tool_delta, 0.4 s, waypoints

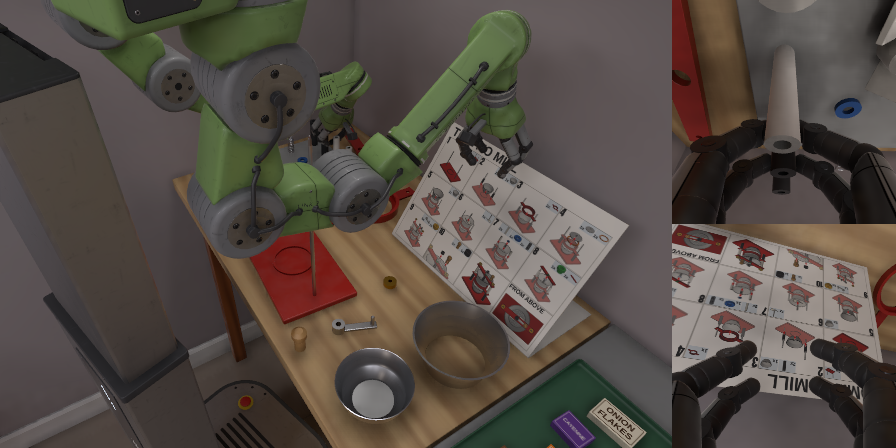R 287 493 756, 21 95 23, -73 0 68, 44, tips 18 -30 147, 18 30 147, -18 30 147, -18 -30 147. L -29 720 1223, -26 87 43, -85 0 -52, 0, tips 18 8 144, 18 -5 142, -18 -16 145, -18 15 145. Base. Camera 794, 0 65 76, 100 0 0

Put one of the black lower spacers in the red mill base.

R500500500500500500501t500500500i500500500m500500500r500500500 L480512431505500508500t500497499i500503498m500514495r500486495
